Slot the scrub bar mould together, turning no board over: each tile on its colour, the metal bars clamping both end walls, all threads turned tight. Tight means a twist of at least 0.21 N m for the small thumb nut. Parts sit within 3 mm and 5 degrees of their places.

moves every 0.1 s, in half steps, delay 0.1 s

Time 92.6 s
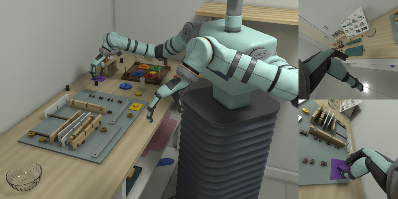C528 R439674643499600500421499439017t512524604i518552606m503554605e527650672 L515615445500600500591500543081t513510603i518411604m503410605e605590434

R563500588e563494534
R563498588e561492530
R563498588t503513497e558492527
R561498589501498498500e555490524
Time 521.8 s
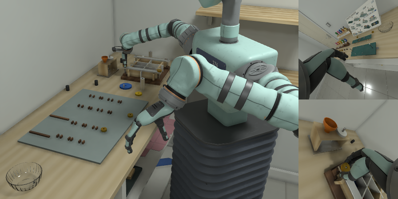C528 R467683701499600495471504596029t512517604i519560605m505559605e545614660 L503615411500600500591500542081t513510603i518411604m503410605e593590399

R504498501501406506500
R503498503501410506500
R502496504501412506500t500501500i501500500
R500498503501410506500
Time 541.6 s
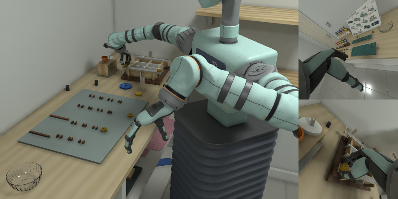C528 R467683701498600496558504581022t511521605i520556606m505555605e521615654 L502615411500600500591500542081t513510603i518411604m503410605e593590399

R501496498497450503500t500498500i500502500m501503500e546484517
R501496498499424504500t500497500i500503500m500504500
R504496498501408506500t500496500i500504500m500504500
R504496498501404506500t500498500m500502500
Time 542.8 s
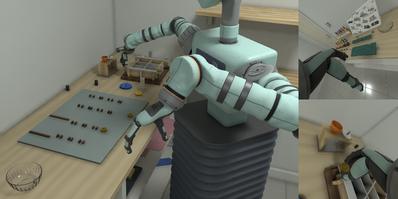C528 R467683701499600497471502596026t513520605i521559605m506558605e541611660 L502615411500600500591500542081t513510603i518411604m503410605e592591399

Rt500500499i499496500m499500500
hold
Rt501507499i499498500m500496499
Rt502517496i499494498m500491497
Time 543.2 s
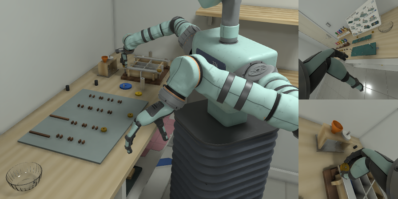C528 R467683701500600500471500596023t513521604i520557605m505557605e541610660 L502615411500600500591500542081t513510603i518411604m503410605e593591399

Rt502518495
Rt502519495i499492498m500492497
Rt501519494i499491498m500491497
Rt501520493i499490497m500490496
R500496500500508500500t502521493
R500496500500522500500
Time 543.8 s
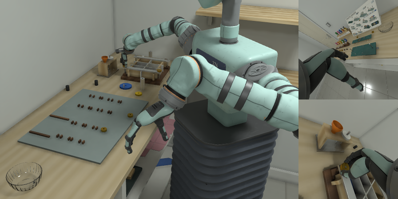C528 R468683701500600500472500596019t513523604i520556605m505555605e540610660 L502615411500600500591500542081t513510603i518411604m503410605e593591399

R500496500500532500500t503523492i498489497m499489496
R500496500500536500500t504526490m499488495
R500496500500536500500t505527489i498488496m499487494
R500496500500534500500
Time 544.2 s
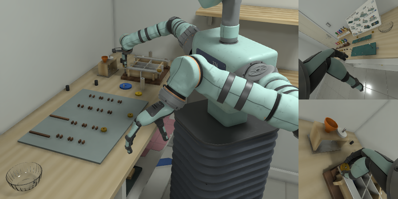C528 R467683701500600500492500600019t511524604i520555605m505555605e536611659 L502615410500600500591500542081t513510603i518411604m503410605e593591399

R500496500500532500500
R500496503500530500500t507527489
R502496501500522500500
R500496500
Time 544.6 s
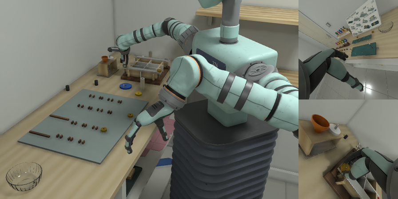C528 R467683701500600499518501598018t509524604i520555605m504555605e530612658 L502615410500600500591500542081t513510603i518411604m503410605e593591399

hold
hold
R502496501502502501500
R502496501502504501500
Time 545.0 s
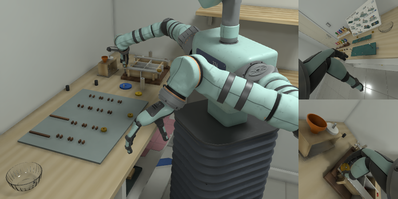C528 R467683701500600500521500598018t510524604i520555605m504555605e529612657 L503615410500600500591500542081t513510603i518411604m503410605e593591399

R500496500500508500500t509527489
R499496502500512500500
R499496502500514500500
R500496500500514500500
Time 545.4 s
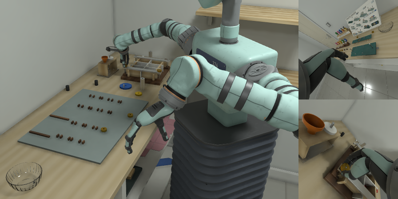C528 R467683701500600500529500596018t510524604i520555605m504555605e527613657 L503615410500600500591500542081t513510603i518411604m503410605e593591399

R500496500500516500500
R499496502500516500500
R499496502500516500500
R499496502500516500500
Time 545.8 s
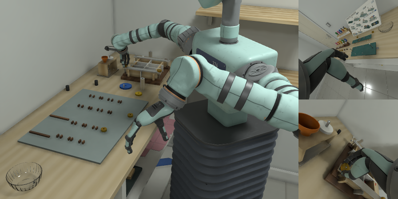C528 R467683701500600500540500592018t511524604i520555605m504555605e524614656 L503615410500600500591500542081t513510603i518411604m503410605e593591399

R499496502500516500500
R499496502502514501500
R499496502502510501500
R500496500500504500500t510527489i498488496
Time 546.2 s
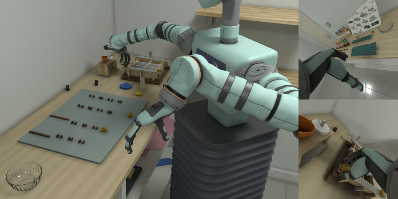C528 R467683701500600500548500588018t510524604i520555605m504555605e522616655 L503615410500600500591500542081t513510603i518411604m503410605e593591399

hold
R499496502
hold
hold
R502496501500490500500t505514496i499494498m500493498
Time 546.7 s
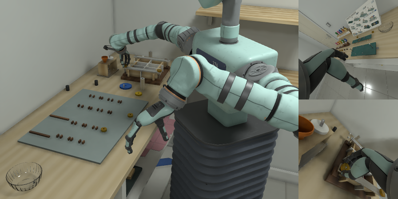C528 R467683701500600500548500587019t511524604i520555605m504555605e522616655 L503615410500600500591500542081t513510603i518411604m503410605e593591399

R502496501500478500500t499500500i500499500m500499500
R502496501500470500500t500499500i500501500m500501500
R503496500500462500500t500499500i500501500m500502500
R503496500499446502500t500499500i500502500m500502500
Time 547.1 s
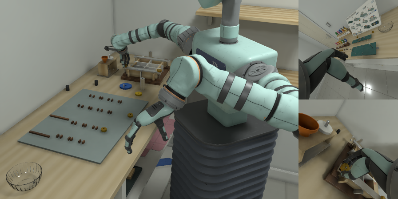C528 R467683701501600500532500595023t511521605i520557605m504556605e527612657 L502615410500600500591500542081t513510603i518411604m503410605e593591399

R503498500499434502500t500498500i500503500m500503500
R504496501502430501500t499497499m500503499
R504496501502434501500t499497499i500501500m500502500
R504496501500458500500i500499500
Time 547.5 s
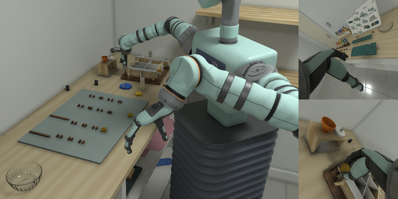C528 R467683701501600500483500599028t511519604i520560605m504560605e539610660 L502615411500600500591500542081t513510603i518411604m503410605e593591399

R503496500t500498500i500499500
R501496498499498502500t501500500i500501500m501500500
Rt502500501i500501500
hold
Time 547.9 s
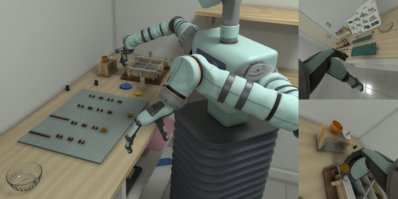C528 R467683701500600500471500596030t511517604i520560605m505560605e541610660 L502615411500600500591500542081t513510603i518411604m503410605e593591399

hold
Rm500501500
Rt500501500
R503498497
hold
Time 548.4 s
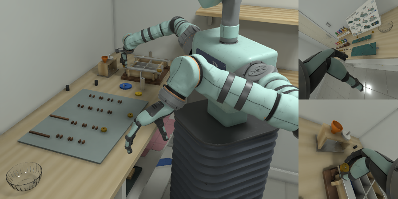C528 R467683701500600500471500596030t513518605i520560605m505561605e541610660 L502615411500600500591500542081t513510603i518411604m503410605e593591399

hold
hold
R500496497t500506500i500496500m500495500
R499496494
Rt500506500i500496500m500495500
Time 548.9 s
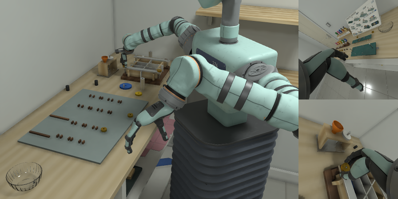C528 R467683700500600500471500596026t513520605i520558605m505559605e541610660 L502615411500600500591500542081t513510603i518411604m503410605e593591399

Rt500505500i500501500m501500500
Rt501510497i500496499m500494498
Rt502520493i499490498m500489496
Rt503527489i498485496m499485494
hold
Rt503526489i498485495m500484494
Rt504526489m500485494
R501496498500502500500t503520493i499489497m500488496
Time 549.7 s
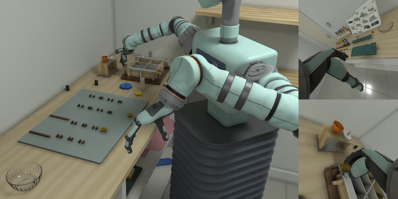C528 R467683700500600500471500596019t512525604i520556605m505557605e541610660 L502615411500600500591500542081t513510603i518411604m503410605e593591399

R500494497500514500500t503521492i498488497
R500494500500528500500t503519493i498490497m500489496
R500496500500534500500t504521492i498488497m500487495
R500496500500536500500t506525490i498488496m500486494
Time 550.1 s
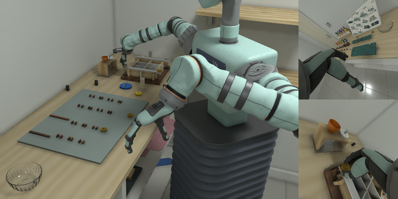C528 R467683700500600500488500599019t510524604i520556605m505557606e537611659 L502615411500600500591500542081t513510603i518411604m503410605e593591399

R500494500500536500500t507528488i498487495m499485493
R500494500500534500500
R500496500500530500500t509528489m499485494
R500494500500526500500t510528488i497488496
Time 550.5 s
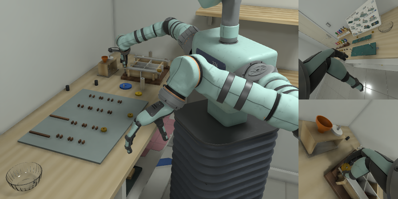C528 R467683701500600500514500599019t508525604i521555605m504557605e531612658 L502615411500600500591500542081t513510603i518411604m503410605e593591399

R500494500500516500500
hold
hold
R504494498t504525489m500484493
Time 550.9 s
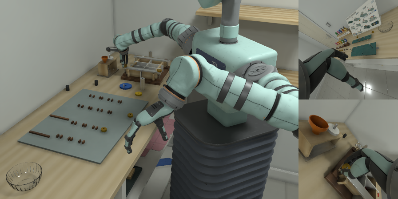C528 R466683701500600500520500598017t515526604i519554605m505557606e529612657 L502615411500600500591500542081t513510603i518411604m503410605e593591399

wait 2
R506494499500502500500t501525489
hold
R507496498502504501500
R508496499502506501500
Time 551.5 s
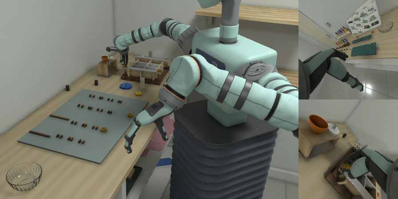C528 R466683701500600500521500598017t515526604i519554605m505557605e529612657 L502615411500600500591500542081t513510603i518411604m503410605e593591399

R507494501500508500500
R506494499500508500500
R506496499501508498500
R506494499500510500500t500525489
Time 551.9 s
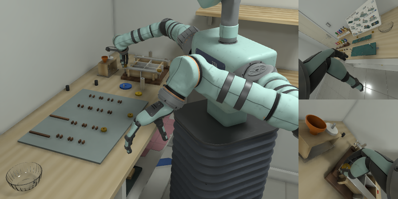C528 R466683701500600500526500597017t515526604i519554605m505557605e527613657 L502615411500600500591500542081t513510603i518411604m503410605e593591399

R508494499500510500500
R508496499500508500500
R508494499500508500500
R508494499500508500500
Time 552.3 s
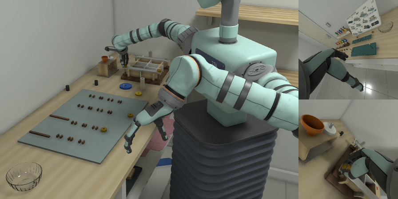C528 R466683701500600500532500595017t513526604i519554605m505557605e526613657 L502615411500600500591500542081t513510603i518411604m503410605e593591399

R508496499501506498500
hold
hold
hold
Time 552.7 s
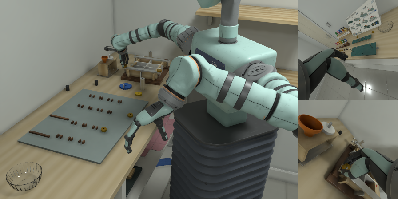C528 R466683701500600500534500594017t513526604i519553604m505557605e526613656 L502615411500600500591500542081t513510603i518411604m503410605e593590399

R508494499
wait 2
R504494498500500500500
hold
Ri499490497
hold
R504496498500500500500
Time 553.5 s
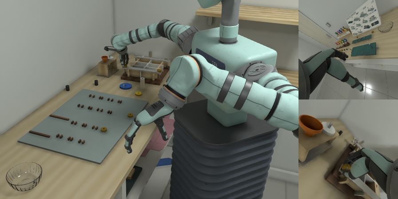C528 R466683701500600500534500594017t512526604i520553605m505558605e525614656 L502615411500600500591500542081t513510603i518411604m503410605e593591399

hold
R504494498
hold
R503496500
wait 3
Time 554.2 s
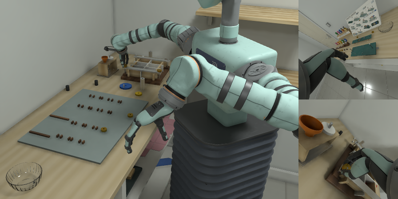C528 R466683701500600500534500594017t512526604i520553605m505558605e525614656 L502615411500600500591500542081t513510603i518411604m503410605e593591399

R507496498500490500500t502520492i499493497m499486494
R510494498500480500500t501508498i500497499m500495498
R510494498500472500500t499500500i499500500m500501500
R508496496500460500500t499499500i500501500
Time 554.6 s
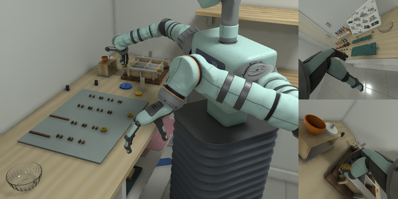C528 R466683701500600500521500598019t514525604i520555605m505558605e529612657 L502615411500600500591500542081t513510603i518411604m503410605e593591399

R508496496499434502500t498499500i500501500m500502500
R507496498499416502500t498498500i500501500m500502500
R504494501502440501500t498495500i499502500m500504500
R502496501502476501500i499503500
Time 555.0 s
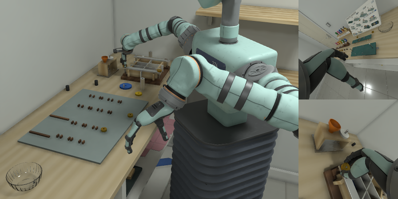C528 R467683701500600500473500596026t513522604i520558605m505561606e540610660 L503615411500600500591500542081t513510603i518411604m503410605e593591399

Ri499504500m500501500
Rt500498500i500502500m500498500
R501496498
hold
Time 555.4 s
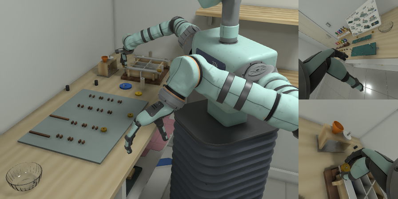C528 R467683700500600500471500596031t512518604i520561605m505561606e541610660 L502615411500600500591500542081t513510603i518411604m503410605e592591399

Rt500505500i500495500m500494500
hold
R500496500t500505500i500495500m500494500
Rt500504500i500495500m500500499
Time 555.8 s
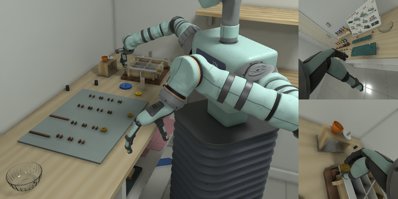C528 R467683701500600500471500596023t512522605i520557605m505557606e541610660 L502615411500600500591500542081t513510603i518411604m503410605e593591399

Rt501501500i500499500m500498499
Rt502511497i500496498m500493497
Rt503520493i499491497m500488496
hold
Rt502519494m500488496
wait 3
R501496498500516500500
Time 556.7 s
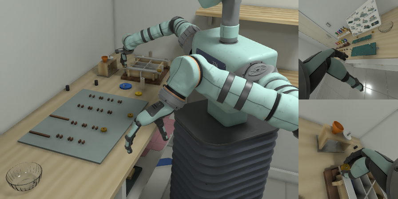C528 R467683701500600500471500596019t512524604i520554605m506556606e540610660 L502615411500600500591500542081t513510603i518411604m503410605e593591399

R501496498500530500500
R503496500500534500500t503520493
R503494500500536500500t505523491i498491497m498486494
R503496500500536500500t506526490i498490497m498484493
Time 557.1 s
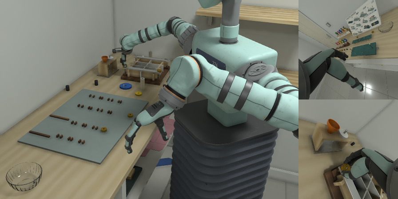C528 R467683701500600500492500600019t510524604i520553605m506557606e535611659 L502615411500600500591500542081t513510603i518411604m503410605e593591399

R503496500500534500500t507526489
R506494499500530500500m499483493
R506496499500526500500t508526489i498490496
R503496500500516500500
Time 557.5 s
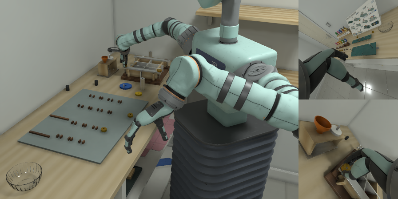C528 R466683701500600500516500599018t511524604i520553605m505557606e530612658 L502615411500600500591500542081t513510603i518411604m503410605e593591399

hold
hold
R506496499500502500500
R507496501500504500500
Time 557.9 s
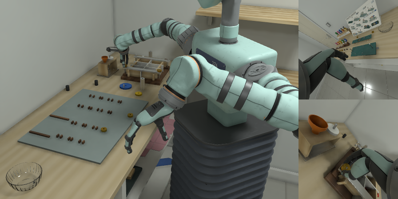C528 R467683701500600500520500598018t511524604i520553605m504557606e529612657 L502615411500600500591500542081t513510603i518411604m503410605e593591399

R507496501500504500500
R507496501500506500500
R507496501500508500500
R507496501500508500500
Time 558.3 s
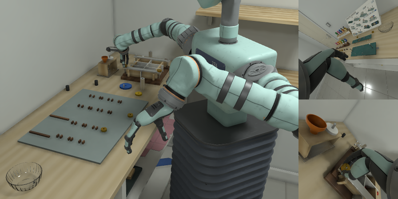C528 R467683701500600500524500597018t511524604i520553605m504556606e528612657 L502615410500600500591500542081t513510603i518411604m503410605e593591399

R506496499500510500500
R506496499500510500500
R507496501500508500500
R507496501500510500500
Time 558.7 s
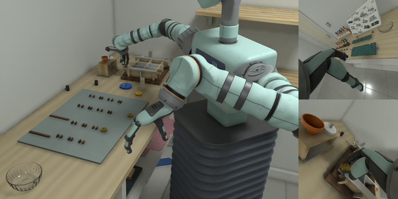C528 R467683701500600500529500596018t510524604i521553604m504556606e527613657 L502615411500600500591500542081t513510603i518411604m503410605e593591399

R507496501500510500500t508527489i497489496m501485493
R506496499500508500500
R506496499500506500500
hold
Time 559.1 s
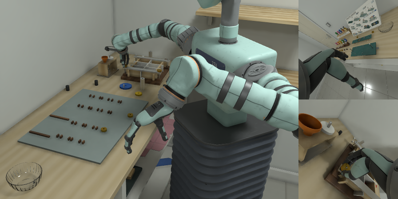C528 R467683701500600500534500594018t510524604i521553604m506556606e526613656 L502615411500600500591500542081t513510603i518411604m503410605e593591399

hold
Rt509527489m499484493
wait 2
R504496498500500500500
Rt510527488
hold
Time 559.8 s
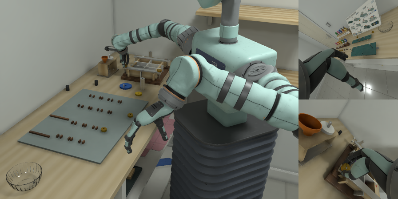C528 R467683701500600500534500594018t510524604i521553604m505556606e526613656 L502615411500600500591500542081t513510603i518411604m503410605e593591399

hold
R506496499500492500500t506517495i498493498m500490496
R506496499500480500500t501503500i500499500m500498500
R507496498500470500500t499499500i500501500m500501500
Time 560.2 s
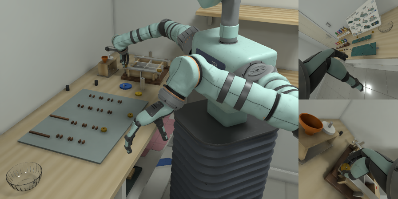C528 R467683701500600500527500596020t511523604i521554605m505557606e528612657 L502615411500600500591500542081t513510603i518411604m503410605e593591399

R505496497499460502500t499499500i500501500m500501500
R504496498499434502500t499498500i500502500m500502500
R503496500500416500500t499498500i500502500m500502500
R503494500502442501500t500495500i499505500m500504500
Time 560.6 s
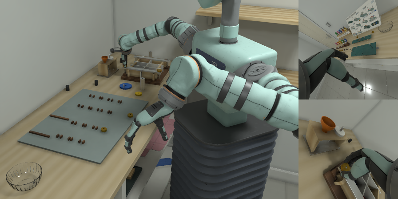C528 R467683701501600500481500598025t511520604i521557605m505559606e539610659 L502615411500600500591500542081t513510603i518411604m503410605e593591399

R503494500502478501500t501496500m500502499
Rt502498500i499503500
hold
hold
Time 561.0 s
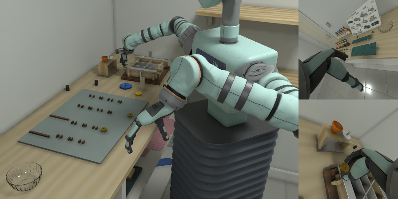C528 R467683701500600501471499596031t512517604i520561605m505561605e541610660 L502615411500600500591500542081t513510603i518411604m503410605e593591399

hold
Rt500506500i500496500m500495500
hold
Ri500496500m500495500
R500498500t500499500i500496500m500495500
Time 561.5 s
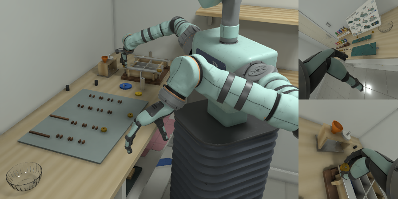C528 R467683701500600501471499596025t513521605i520558605m505558605e541610660 L502615411500600500591500542081t513510603i518411604m503410605e592591399

Rt500499500i500496500m501500500
Ri500496500
Rt501508499i499499500m500497499
Rt502518495i499495498m499491497
Rt502522493i499492497m499489496
